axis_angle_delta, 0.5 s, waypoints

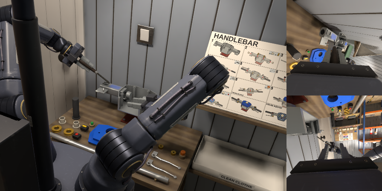R 459 -60 224, 11 97 -23, -99 11 2, 36. L 579 241 267, 30 -74 -60, 26 -55 80, 21. Base. Camera -473 -458 850, 81 31 -50, 40 -91 9

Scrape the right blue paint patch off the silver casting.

right position: 0.0 -0.1 0.1; rotation: 0.87 -0.32 0.38 0.3
left position: 0.4 1.1 -1.6; rotation: 0.62 -0.43 0.65 2.1; gripper: 0.0
base: 0.1 0.0 0.0
